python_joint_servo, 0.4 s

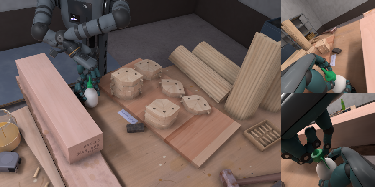R joints 80 -13 -118 94 -164 93 9, 448 171 53, 58 63 -52, 73 -68 -1, 53, tips 16 12 124, 24 78 125, 7 81 125, -10 42 56, -22 41 51. L joints 111 19 -118 103 83 -111 160, 444 169 127, 14 19 -97, -13 -97 -21, 23, tips 14 -27 124, 24 -66 125, 6 -65 124, -10 -43 56, -22 -41 51. Torso joints 644. Camera 1313 502 921, -74 -9 -67, -21 97 10
right.servo_j([1.404, -0.221, -2.054, 1.634, -2.854, 1.619, 0.156])
right.gripper.move(0.053)
right.move_thumb(0.016, 0.012, 0.124)
right.move_index(0.024, 0.078, 0.125)
right.move_middle(0.007, 0.081, 0.125)
right.move_ring(-0.010, 0.042, 0.056)
right.move_little(-0.022, 0.041, 0.051)
left.servo_j([1.942, 0.327, -2.059, 1.796, 1.449, -1.929, 2.798])
left.gripper.move(0.023)
left.move_thumb(0.014, -0.027, 0.124)
left.move_index(0.024, -0.066, 0.125)
left.move_middle(0.006, -0.065, 0.124)
left.move_ring(-0.010, -0.043, 0.056)
left.move_little(-0.022, -0.041, 0.051)
torso.move(0.644)

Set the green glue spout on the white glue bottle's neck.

right.servo_j([1.403, -0.221, -2.055, 1.632, -2.854, 1.616, 0.157])
right.gripper.move(0.038)
right.move_thumb(0.018, 0.046, 0.116)
right.move_index(0.022, 0.060, 0.122)
right.move_middle(0.005, 0.064, 0.121)
right.move_ring(-0.011, 0.043, 0.056)
right.move_little(-0.021, 0.041, 0.051)
left.servo_j([1.969, 0.299, -2.126, 1.794, 1.480, -1.864, 2.816])
left.gripper.move(0.008)
left.move_thumb(0.018, -0.057, 0.113)
left.move_index(0.022, -0.050, 0.120)
left.move_middle(0.006, -0.052, 0.119)
left.move_little(-0.021, -0.041, 0.051)
